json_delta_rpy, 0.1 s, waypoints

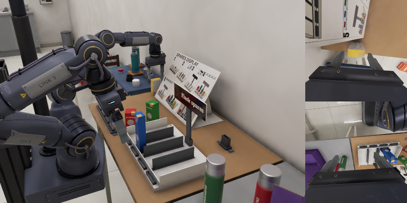R 165 -380 293, 20 0 -98, 0 100 0, 110. L 619 388 120, 0 0 -100, -100 -3 0, 73. Base. Camera 13 -1000 667, 35 83 -43, 92 -40 -3

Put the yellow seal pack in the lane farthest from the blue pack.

{"right": {"position": {"x": 0.4, "y": 0.4, "z": 0.1}}, "left": {"position": {"x": -0.3, "y": -0.3, "z": -23.0}, "rotation": {"roll": 0.0, "pitch": 0.0, "yaw": 0.3}}, "base": {"forward": -0.1, "left": -0.2, "turn_left": 0.0}}
